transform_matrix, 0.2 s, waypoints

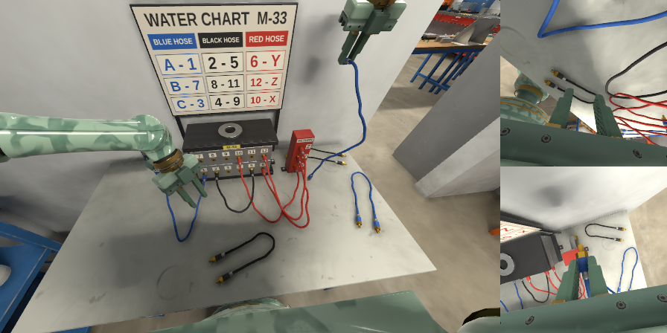R 624 -333 438, 28 -1 -96, -7 -100 -1, 14. L 404 112 158, -28 -33 -90, 74 -67 1, 32. Base. Camera 135 -9 579, 66 -8 -75, -12 -99 0
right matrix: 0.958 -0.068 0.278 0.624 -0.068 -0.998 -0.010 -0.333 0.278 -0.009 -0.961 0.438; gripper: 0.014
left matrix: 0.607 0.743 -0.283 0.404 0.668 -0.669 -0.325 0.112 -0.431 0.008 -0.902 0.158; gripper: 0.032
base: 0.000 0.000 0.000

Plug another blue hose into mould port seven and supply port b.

right matrix: 0.964 -0.050 0.261 0.601 -0.051 -0.999 -0.003 -0.293 0.260 -0.010 -0.965 0.455; gripper: 0.000
left matrix: 0.596 0.743 -0.304 0.401 0.649 -0.669 -0.362 0.106 -0.472 0.019 -0.881 0.151
